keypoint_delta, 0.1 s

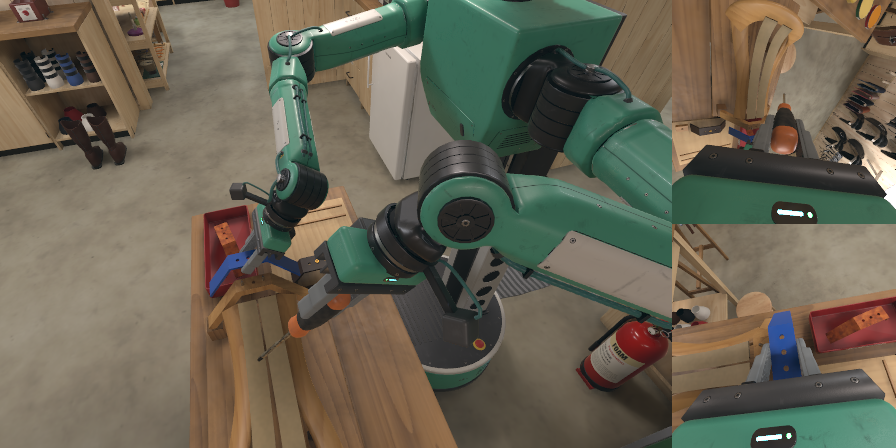R -198 579 450, -61 78 -16, -26 0 97, 36. L -27 370 217, -60 80 -3, -74 -58 -34, 29. Base. Camera 798, -2 73 68, 100 3 0

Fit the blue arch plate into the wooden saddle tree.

R510506470495498510501499485 L501500500511509505488491495 B500500500
